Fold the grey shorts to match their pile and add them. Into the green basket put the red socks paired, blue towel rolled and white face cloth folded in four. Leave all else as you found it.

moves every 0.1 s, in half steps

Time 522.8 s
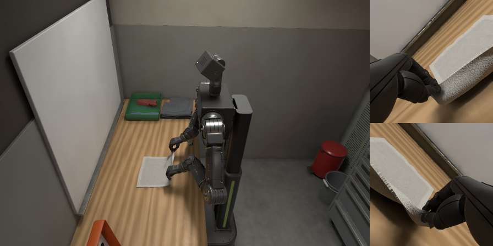C536 R485790566479598498403479489000t513530605i518543606m504541606r489538603l477540592e537741642 L484790508479598502597521492000t511458602i518463604m502459606r489462602l477460592e541738434

R442474500503500476500 L440474500499500474500
R444480498503500474500 L442480500499500472500
R448486498503500470500 L442486500497500472500
R450490500503500468500i497476487e433498485 L444490500497500470500
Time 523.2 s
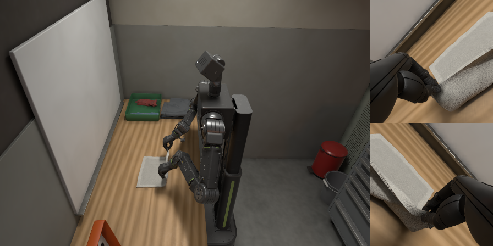C536 R476787566495600499401495489000t513530605i518543606m504541606r489538603l477540592e528741640 L474786507495600501600505492000t511458602i518463604m502459606r489462602l477460592e531739436

R450492498503498468500e414484491 L446492500497500468500
R450492496501498468500e372448505 L448494500497500468500
R452494498503500468500t506541475m501486492e368434507 L448494502497500468500e425492519
R450496504505500468500e384434501 L448496502497502468500e410472510
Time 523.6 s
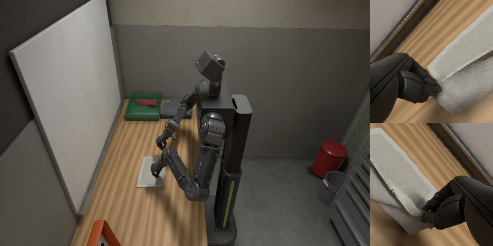C536 R468786565513599501402513488000t513530605i518542606m504540606r489538603l477540592e510736640 L465786507513599499599487492000t511458602i518463604m502459606r489462602l477460592e519739439

R450500504505500468500e410450488 L446498500497500470500e402458508
R450502502503500468500e425458481 L446502498497500470500e409458512
R452508500503500468500e431464477 L446508498497500470500e419466521
R452514500503500468500e435466471 L444516498497500468500e427472531
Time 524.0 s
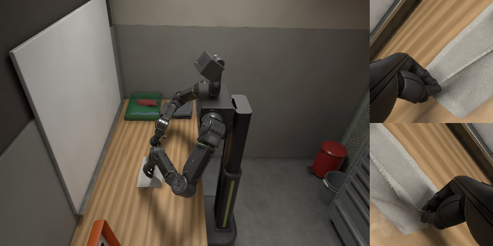C536 R460786566531595504406532489000t513530605i518542606m504540606r489538603l477540592e496728637 L456786507531595497595469492000t511458602i518463604m502458606r489462602l477460592e504732441

R452520498503500470500e439468466 L444520500497500468500i496519488e429474535
R454524500503500470500e443470464 L446524500497500470500e434474539
R458524498501500474500e449474462 L452524500499500474500e440474538
R466522501501500478500e459480466 L462522500499500480500e451478534
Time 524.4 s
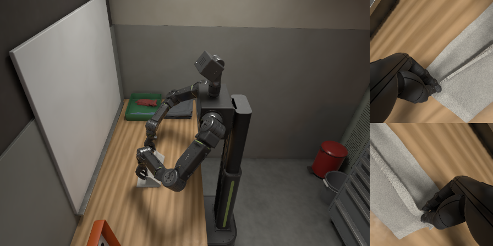C536 R452790566548588505413548489000t513530605i518542606m504540606r489538603l477540592e486723632 L447790507548588496587452492000t511458602i518463604m502458606r489462602l477460592e493728447

R476516499501500484500e469484471 L472516499499500486500e463484529
R488510500 L484508499498500492500e477490519
R496502500
L500500500
